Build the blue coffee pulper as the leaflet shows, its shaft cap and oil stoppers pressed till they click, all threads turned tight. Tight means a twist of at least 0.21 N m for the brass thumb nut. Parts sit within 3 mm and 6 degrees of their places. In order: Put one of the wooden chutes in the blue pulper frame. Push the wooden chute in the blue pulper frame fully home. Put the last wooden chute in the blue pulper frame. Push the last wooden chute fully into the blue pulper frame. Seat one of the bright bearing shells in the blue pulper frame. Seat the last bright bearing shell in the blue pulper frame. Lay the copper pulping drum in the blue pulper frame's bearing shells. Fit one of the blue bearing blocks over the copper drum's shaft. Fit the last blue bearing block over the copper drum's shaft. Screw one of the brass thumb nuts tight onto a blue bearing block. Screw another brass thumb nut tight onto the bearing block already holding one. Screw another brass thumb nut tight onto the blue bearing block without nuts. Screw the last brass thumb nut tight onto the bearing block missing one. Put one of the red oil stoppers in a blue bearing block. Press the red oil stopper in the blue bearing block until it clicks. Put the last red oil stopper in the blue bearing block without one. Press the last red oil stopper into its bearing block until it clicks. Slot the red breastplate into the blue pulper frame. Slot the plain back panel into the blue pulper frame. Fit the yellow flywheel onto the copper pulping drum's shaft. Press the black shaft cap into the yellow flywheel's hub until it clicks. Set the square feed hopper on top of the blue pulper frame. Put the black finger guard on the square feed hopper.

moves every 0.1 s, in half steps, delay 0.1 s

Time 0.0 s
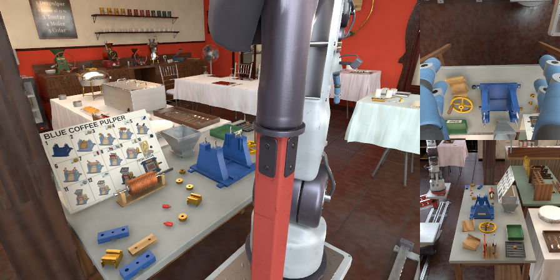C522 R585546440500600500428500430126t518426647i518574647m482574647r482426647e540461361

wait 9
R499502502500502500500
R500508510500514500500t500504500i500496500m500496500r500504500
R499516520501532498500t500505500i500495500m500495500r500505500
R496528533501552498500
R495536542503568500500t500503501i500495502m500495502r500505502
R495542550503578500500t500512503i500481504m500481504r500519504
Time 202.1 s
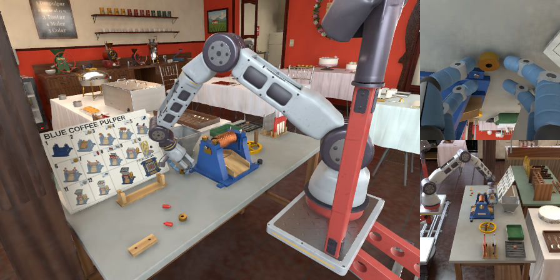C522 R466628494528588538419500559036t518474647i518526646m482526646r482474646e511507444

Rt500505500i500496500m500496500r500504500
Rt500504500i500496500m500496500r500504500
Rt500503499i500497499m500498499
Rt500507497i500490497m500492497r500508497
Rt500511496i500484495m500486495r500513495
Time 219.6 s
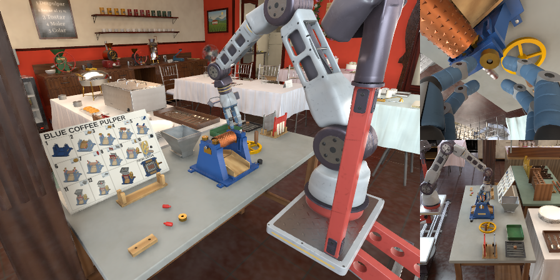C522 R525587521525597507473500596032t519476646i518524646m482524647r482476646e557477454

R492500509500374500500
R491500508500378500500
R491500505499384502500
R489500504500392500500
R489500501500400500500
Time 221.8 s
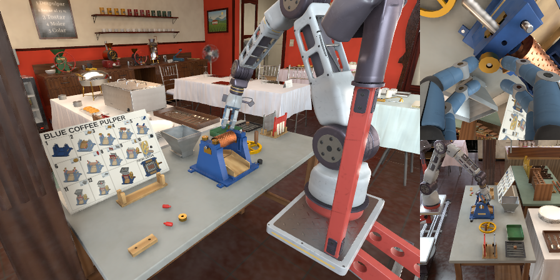C522 R517589520474597500497500400027t519479646i518522646m482521647r482478646e568473452

R502500504500540500500t500502499i500497499m500497499r500503499
R504500508500576500500t500512495i500482493m500483493r500517493
R502498510501594498500t500521490i500469485m500470485r500529485
R504500508501592498500t500523489i500467483m500470484r500530484
R507498508501590498500t500523490m500481490r500519491
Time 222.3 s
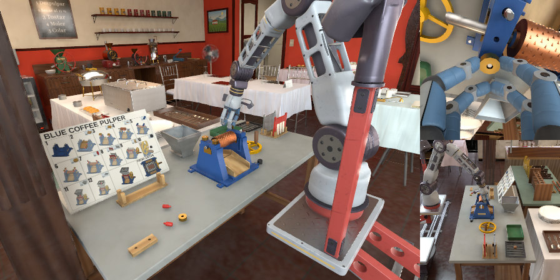C522 R517589522478597513449500414020t519482646i518518646m482505641r482494641e568472449

R508498506502590501500t500521491i500470486m500484492r500516493
R508498506502590501500t500519492i500472487m500486494r500513494
R509498505500588500500t500516493i500475489m500489495r500510495
R507498503500590500500t500514494i500478491m500492496r500508496
R509498502500594500500t500512496i500481493m500494498r500505498
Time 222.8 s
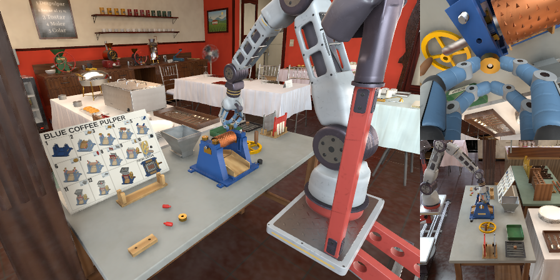C522 R520589524493597525404500473020t519483646i518518646m482506642r482495642e566471446

R510498500501596498500t500512496i500482493m500495498r500504498
R511500499500604497500i500483494m500496499r500504499
R513500497500612500500t499510497i500485495m500498499r500502500
R512500494500620500500t499509497i500487495m500499499r500501500
R510500490500626500500t500508497i500488496m500501500r500499500
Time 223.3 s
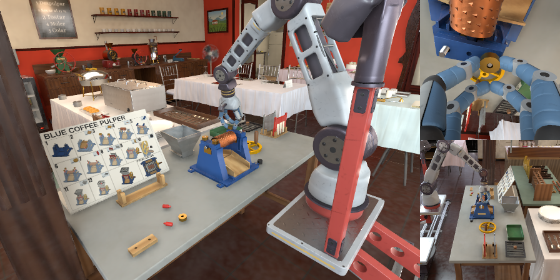C522 R523589523513597522413500549021t519482646i518518646m482506643r482493643e561473448

R509500489498630499500t500506498i500490497m500503501r500497501
R507500488500630500500t500506498i500492497m500503501r500496501
R503500487500630500500
R501500486500630500500i500491497m500501500r500499500
R497502487498630499500t500508497i500490496m500498499r500502499
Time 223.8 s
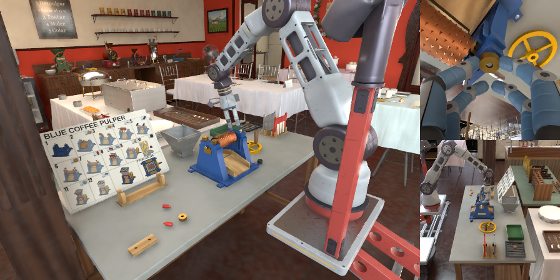C522 R524589520525597497515500599022t519481647i518519646m482509644r482490644e556478456

R494500488498630499500t500510497i500488496m500497499r500504499
R493500489500630500500t500511496i500487496m500496498r500504498
R491500492500630500500m500496499r500504499
R489500494500630500500t500510496i500489496m500498499r500502499
R487500497499628502500m500499500r500501500
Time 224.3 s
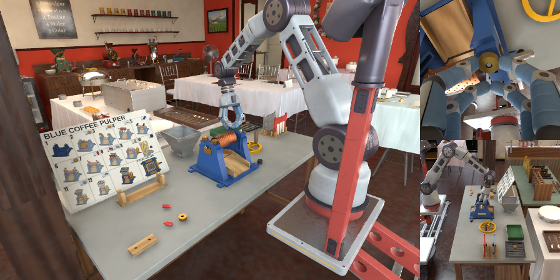C522 R522589517509597476595499531021t518481647i518518646m482507642r482493643e558481462

R487500500500630503500t500509497i500491497m500501500r500499500
R487502503500630500500
R489500507500630500500
R490500510500626500500t500510497i500489497m500499500r500501500
R495500506502590501500t500510496i500488496
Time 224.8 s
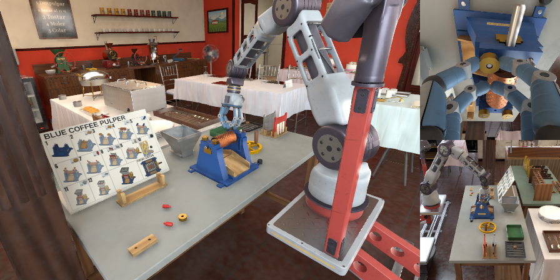C522 R518589517482597482570499429021t518481647i518518646m482508643r482492643e565478459

R497500503500542500500m500498500
Rt500509497i499489496m500499500
Rt500508497i499490497m500501500r500499500
Ri499490497
Rt500505498i500494498
Rt500501500i500499500m500499500r500501500
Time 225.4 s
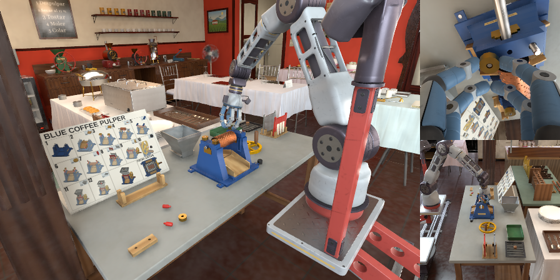C522 R517589518478597487547499412021t518481647i518518646m482508643r482492643e567475456

R501498498500484500500t500499500i500501500m500499500r500501500
R505494494500438500500m500501500r500499500
R508492491499394502500i500501500
R509490492499374502500t500499500i500501500m500502500r500498500
R512492494499372502500t500496499i500504499m500504500r500495500
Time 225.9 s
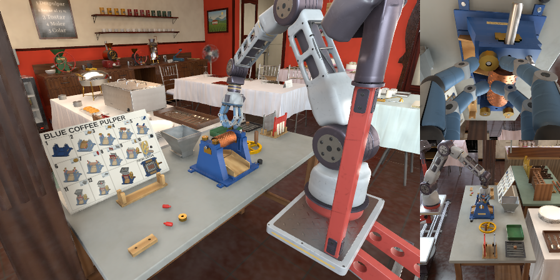C522 R519588517486597478583500444026t518478647i518520647m482508643r482491643e565477459

R513494497500372500500t500495499i500505500m500511502r500490502
R513498500500372500500t500497500i500503500m500512503r500488503
R513500503500372500500t500500501m500511503r500490503
R513500506500372500500t500502500m500507502
R511500509498372499500r500496501
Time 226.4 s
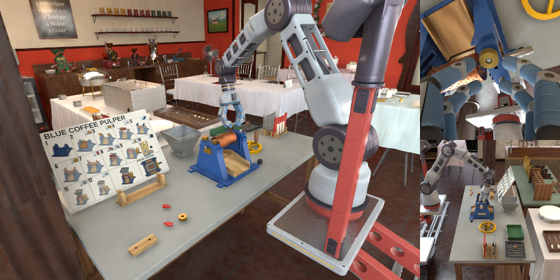C522 R523587517513597478587500549033t518475647i518524646m482521646r482479646e559480461

R508500509498372499500t500501500
R506500512500372500500
R503500513499372502500m500501500
R500500513500372500500
R497500513500372500500
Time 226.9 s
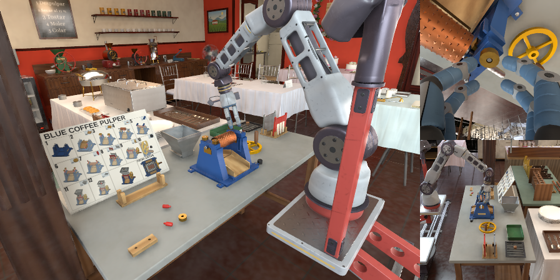C522 R525587520526597498506500600032t518476647i518524646m482523646r482476646e557478455

R493498512500372500500
R491500511500374500500
R489500507500378500500
R491498505499384502500
R490500502499392502500
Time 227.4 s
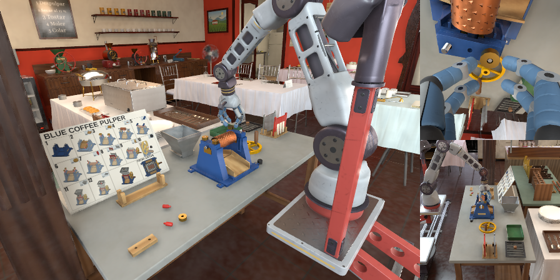C522 R522587524511597523409500542031t518476647i518524646m482524646r482476646e561473448

R492500501500400500500
R490500500500406500500
R490500500500408500500
R491500498500410500500
R492502494500412500500
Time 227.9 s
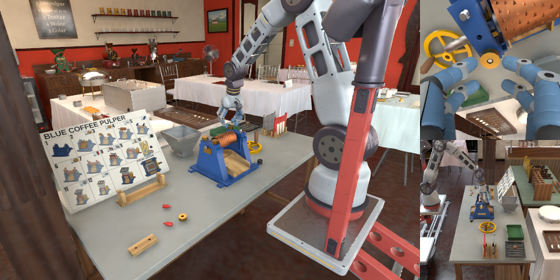C522 R519587524490597524408500460031t518476647i518524646m482524646r482476646e567470445

R492504494500412500500
R495508493499410502500
R495508493499406502500
R498508490500402500500
R496508489500408500500
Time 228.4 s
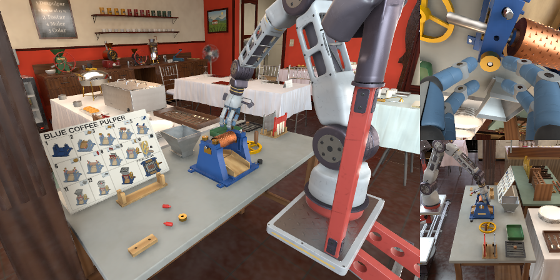C522 R518588522477597511455500411031t518476647i518524646m482524646r482476646e569471448

R498506493500440500500
hold
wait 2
R500500500500500500500t500503500i500498500m500499500r500502500
Rt500506500i500495500m500496500r500505500
hold
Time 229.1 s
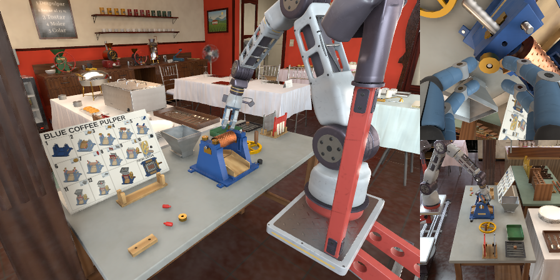C522 R517589520474597501497500400031t518477647i518524646m482524646r482476646e568473452

R502500501500508500500t500504500i500495500m500496500r500505500
R502500504500540500500t500500499i500499500m500496500
R502500507500576500500t500510496i500487495m500488496r500512496
R502500510500594500500t500518492i500475489m500477490r500523490
R504500508500594500500t500522491i500471486m500475488r500526487
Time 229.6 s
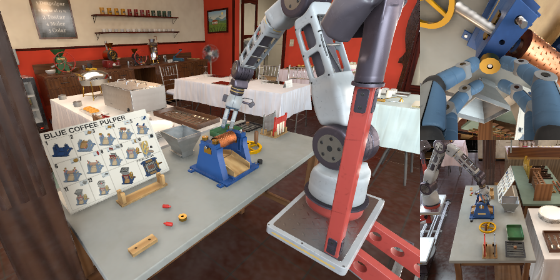C522 R517589521475597507472500404023t518481646i518520647m482517646r482484646e569472450

R505498507500590500500t500519492i500474489m500485493r500516492
R505498507500588500500t500517493i500476490m500491496r500509496
R506498505501586498500t500515495i500479492m500494498r500506498
R506498505501586498500t500513495i500482493m500496499r500504499
R507498503500588500500t500512496i500484494m500498500r500502499
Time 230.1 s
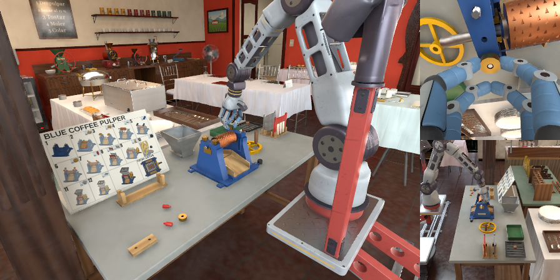C522 R519589523488597522413500451020t518482646i518519646m482506642r482495642e567471446

R509500502500592500500t500510496i500486495m500501500r500499500
R510500500500596500500t500508497i500490497m500504501r500496501
R511500499501604498500t500507498i500492498m500505502r500495502
R511500499500612500500
R511500496500620500500i500490497m500501501r500499501
